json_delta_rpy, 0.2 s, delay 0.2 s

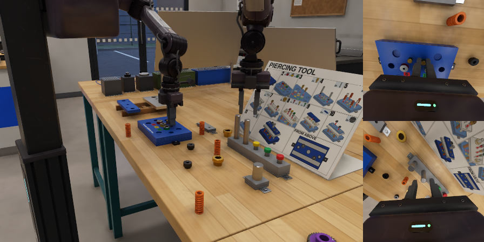R 445 -322 145, 1 0 -100, 67 -74 0, 32. L 342 -42 49, 1 1 -100, -17 -98 -1, 11. Base. Camera -219 -888 403, 55 77 -33, 81 -58 -1

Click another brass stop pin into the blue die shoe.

{"left": {"position": {"x": 0.1, "y": -0.1, "z": -5.5}, "grip": 0.00}}
